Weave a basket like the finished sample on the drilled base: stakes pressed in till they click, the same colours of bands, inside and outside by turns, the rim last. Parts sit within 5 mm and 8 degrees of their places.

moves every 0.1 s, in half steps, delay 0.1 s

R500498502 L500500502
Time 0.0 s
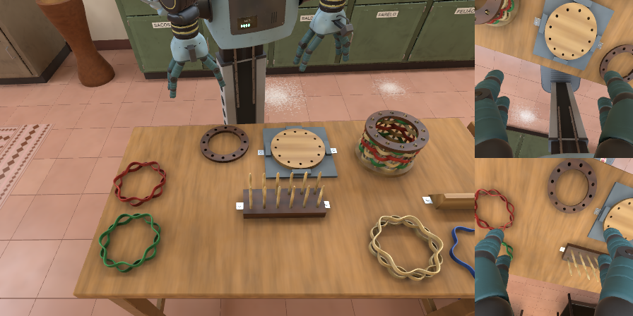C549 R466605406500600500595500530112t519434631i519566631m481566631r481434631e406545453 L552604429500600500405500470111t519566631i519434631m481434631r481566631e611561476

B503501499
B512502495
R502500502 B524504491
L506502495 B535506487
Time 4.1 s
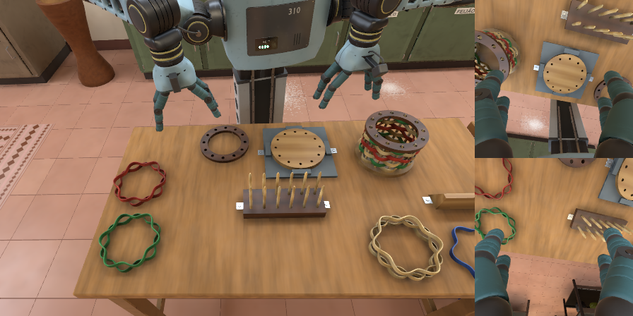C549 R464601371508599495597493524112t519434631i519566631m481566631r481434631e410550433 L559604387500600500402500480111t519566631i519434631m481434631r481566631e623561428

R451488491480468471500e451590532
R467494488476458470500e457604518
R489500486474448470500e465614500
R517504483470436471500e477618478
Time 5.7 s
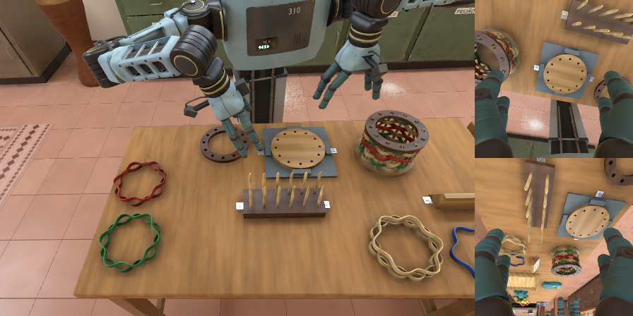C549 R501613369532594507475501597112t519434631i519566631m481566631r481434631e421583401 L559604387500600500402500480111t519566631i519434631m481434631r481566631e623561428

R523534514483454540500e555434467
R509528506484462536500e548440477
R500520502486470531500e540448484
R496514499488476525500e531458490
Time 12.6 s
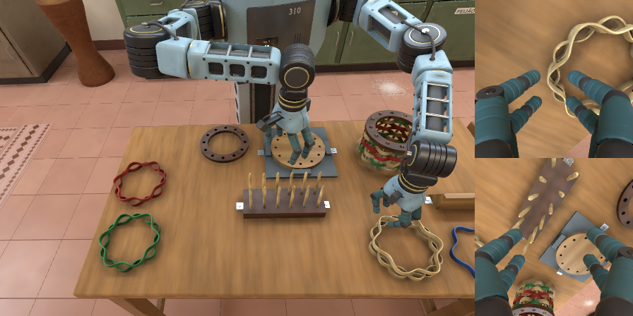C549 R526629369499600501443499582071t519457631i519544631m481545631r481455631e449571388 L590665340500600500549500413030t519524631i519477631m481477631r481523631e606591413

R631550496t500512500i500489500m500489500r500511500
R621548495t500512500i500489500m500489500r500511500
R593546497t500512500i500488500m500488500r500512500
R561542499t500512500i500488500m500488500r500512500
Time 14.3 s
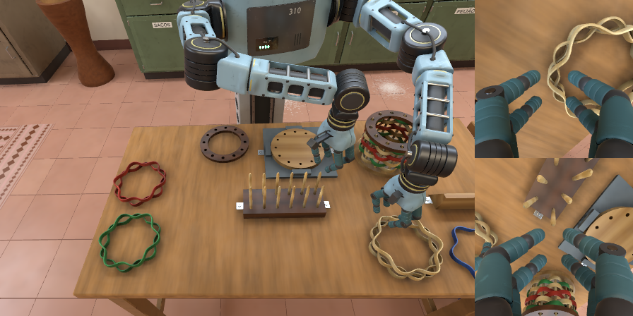C549 R551642367500600500444500583020t519482631i519518632m481517631r481483631e478578386 L590665340500600500549500413030t519524631i519477631m481477631r481523631e606591413

hold
hold
R498524502500498498500
R498552500
R498590500
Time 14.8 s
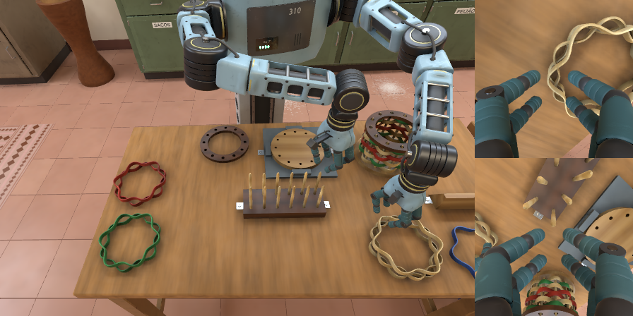C549 R551643367500600500444500583020t519482631i519518632m481517631r481483631e477579386 L590665340500600500549500413030t519524631i519477631m481477631r481523631e606591413

R498614500
R496618503
R496606503
R498582502
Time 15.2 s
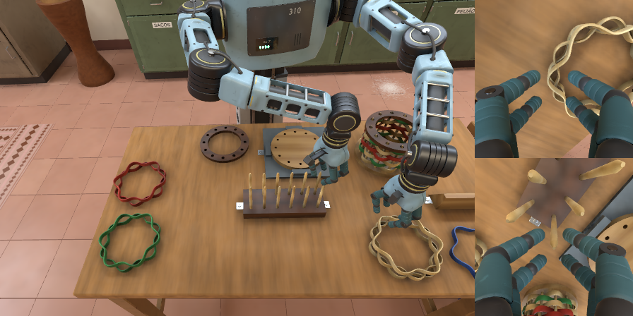C549 R551661367500600500443500582020t519482631i519518632m481517631r481483631e479588386 L590665340500600500549500413030t519524631i519477631m481477631r481523631e606591413

R499560504
R498534502e507516503
Re504506501
hold
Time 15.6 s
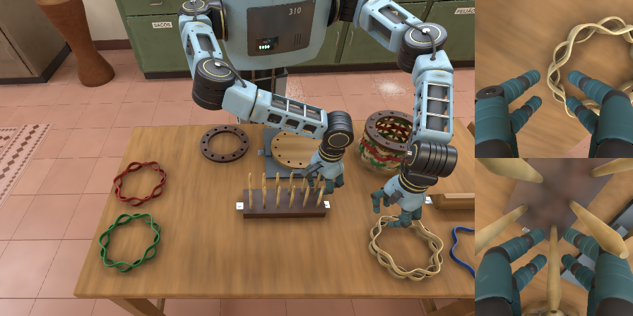C549 R551670367500600500443500582020t519482631i519518632m481517631r481483631e480592387 L590665340500600500549500413030t519524631i519477631m481477631r481523631e607591413

R498500502
hold
hold
Rt500505500i500494500m500495500r500505500
hold
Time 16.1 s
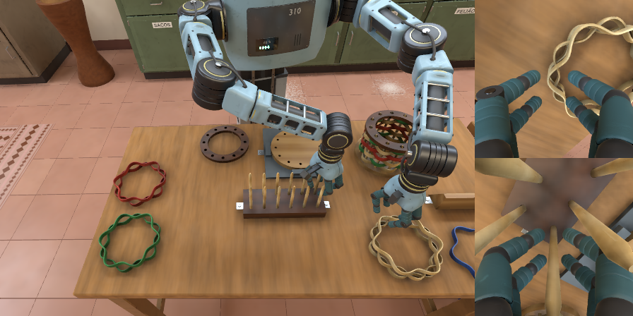C549 R551670367500600500443500582019t519482631i519518632m481517631r481483631e480592387 L590665340500600500549500413030t519524631i519477631m481477631r481523631e607591413

Rt500505500i500494500m500495500r500505500
Rt500505500i500494500m500495500r500505500
Rt500505500i500494500m500495500r500505500
Rt500505500i500494500m500495500r500505500
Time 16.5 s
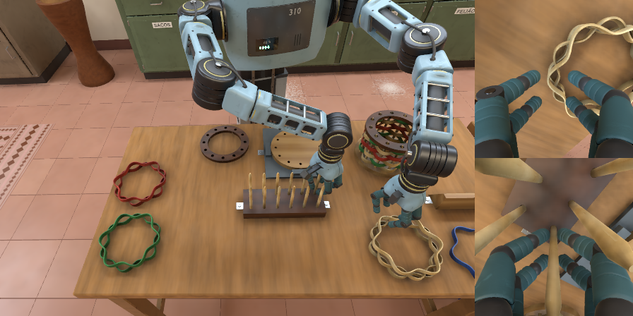C549 R551670367500600500443500582006t519489631i519511632m481511631r481489631e480592387 L590665340500600500549500413030t519524631i519477631m481477631r481523631e607591413

Rt500500499i500499499m500495500r500505500
Rt500502499i500496498m500499499r500501499
Rt500505498i500491496m500495498r500505498
Rt500509497i500486494m500491495r500509495
Rt500510496i500484493m500488494r500512494
hold
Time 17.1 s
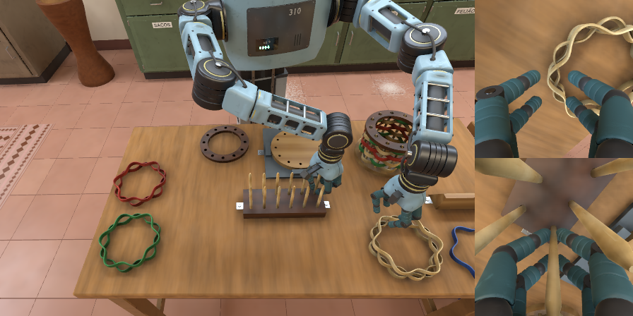C549 R551670367500600500443500582003t519490631i519509632m481506630r481494630e480592387 L590665340500600500549500413030t519524631i519477631m481477631r481523631e606591413

R498488502m500490495
R498466502r500510495
R498434502
R498402502
R497380505
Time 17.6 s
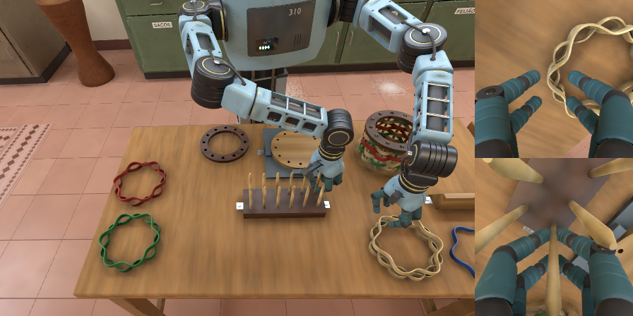C549 R551665367501600500443501582003t519490631i519509632m481506630r481494630e479588386 L590665340500600500549500413030t519524631i519477631m481477631r481523631e607591413

R494366511
R483376530502508502500
R470402557502520502500
R455436586502534502500
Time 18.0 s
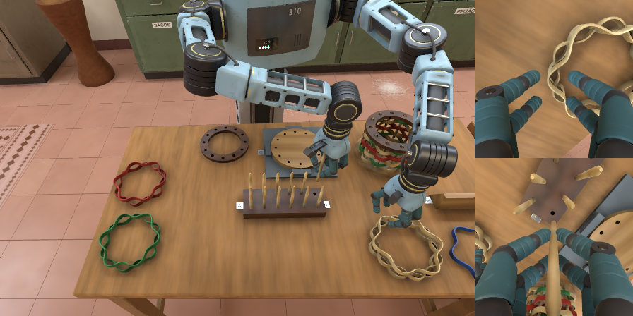C549 R551647368501600499444501583003t519490631i519509632m481506630r481494630e476580386 L590665340500600500549500413030t519524631i519477631m481477631r481523631e607591413

R442466611500544500500e441458501
R434484626502548500500
R430494633502550502500
R428500636502552502500
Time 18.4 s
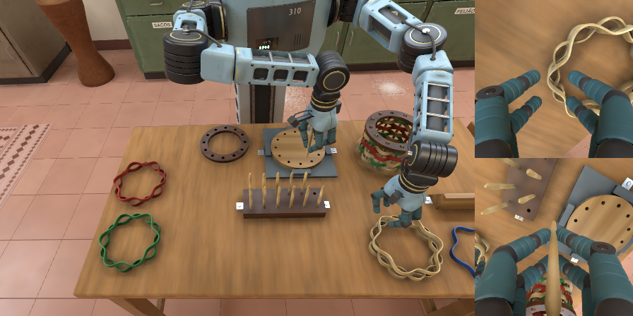C549 R543639383501600499462502592003t519490631i519509632m481506630r481494630e467573386 L590665340500600500549500413030t519524631i519477631m481477631r481523631e606591413

R430504633502552502500
R436520622502548502500
R444546604504540501500
R460578577504528501500
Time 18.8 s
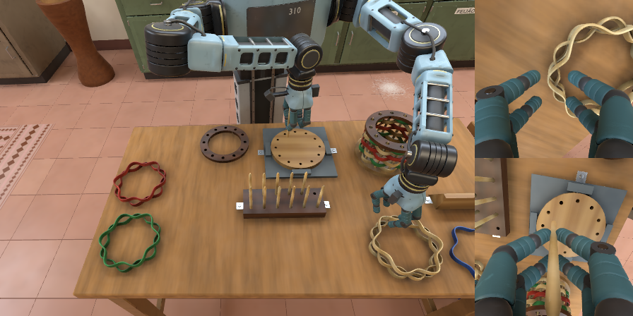C549 R532641405501600498491502600003t519490631i519509632m481506630r481494630e459570387 L590665340500600500549500413030t519524631i519477631m481477631r481523631e606591413

R474604548
R486606525
R494590511
R497562507
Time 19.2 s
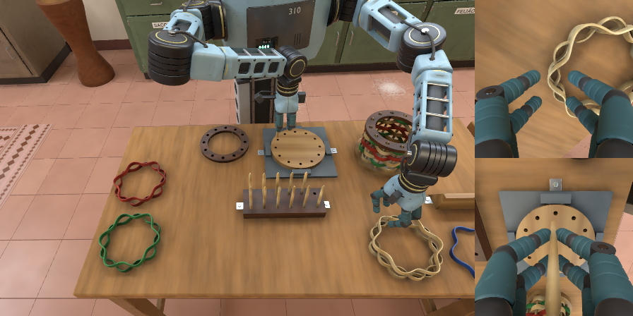C549 R528656412500600500500500600003t519490631i519509632m481506630r481494630e461577385 L590665340500600500549500413030t519524631i519477631m481477631r481523631e606591413

R499536504
R499516504
hold
hold
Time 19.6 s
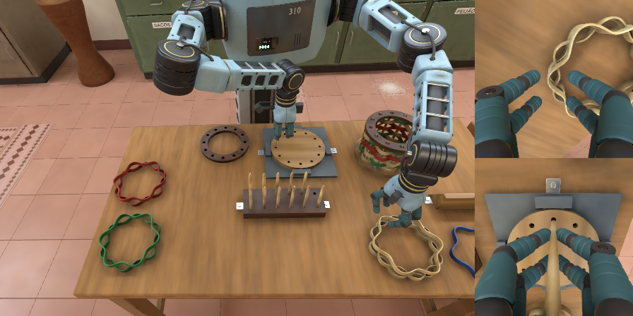C549 R527662413500600500500500600003t519490631i519509632m481506630r481494630e462580385 L590665340500600500549500413030t519524631i519477631m481477631r481523631e606591413

hold
R498508502
R500518502
R500524502
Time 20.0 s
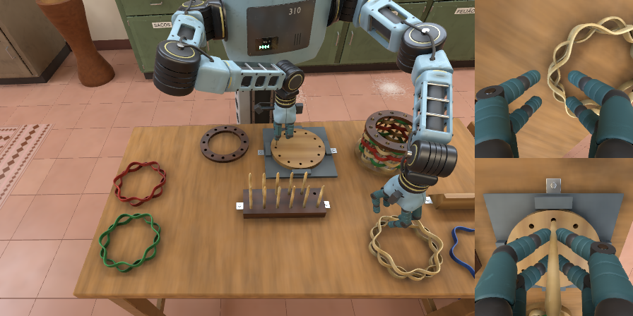C549 R527662413500600500500500600003t519490631i519509632m481506630r481494630e462580385 L590665340500600500549500413030t519524631i519477631m481477631r481523631e606591413

R500524502
R498524500e508508500
R498524502
R498522502
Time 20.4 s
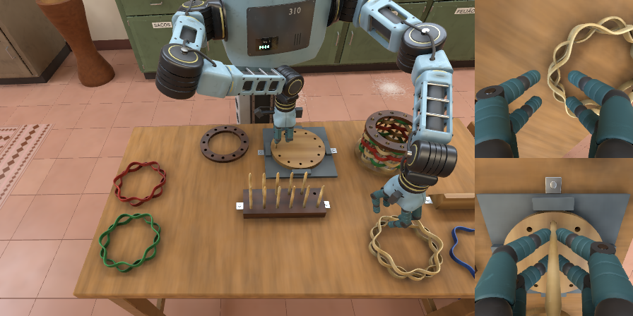C549 R528667413500600500500500600002t519490631i519509632m481506630r481494630e463582385 L590665340500600500549500413030t519524631i519477631m481477631r481523631e606591413

R498522502
R498520502
hold
hold
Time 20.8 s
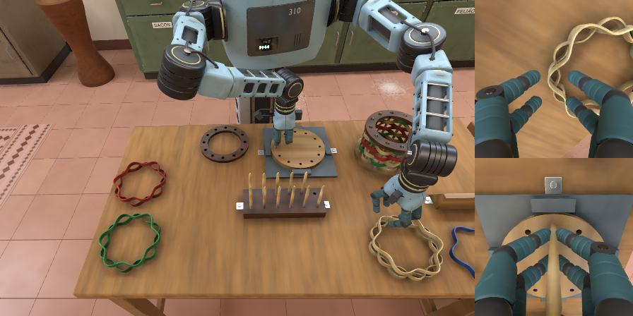C549 R528669413500600500500500600002t519490631i519509631m481506630r481494630e464582385 L590665340500600500549500413030t519524631i519477631m481477631r481523631e606591413

hold
R498504502t500507497i500489495m500492496r500508496
R498500500t500502499i500496499m500497499r500503499
R498498500t500499500i500501500m500501500r500499500
R498490500t500497500i500503500m500503500r500497500
R498472502t500495500i500505500m500505500r500495500
